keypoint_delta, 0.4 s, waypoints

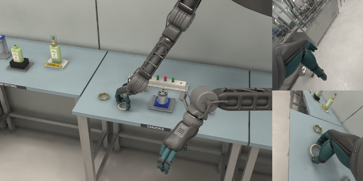R -65 1155 1369, 0 100 0, -62 0 78, 51, tips 15 12 124, 21 78 125, 4 79 125, -12 74 122. L 120 879 779, 0 100 0, 74 0 67, 96, tips 15 12 123, 21 -106 124, 4 -106 125, -13 -107 122. Base. Camera 1171, 0 61 79, 100 0 0

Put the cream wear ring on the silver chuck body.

R544448509502497511510501477t501517498i500488499m500493499r500498500 L500500500 B500500500
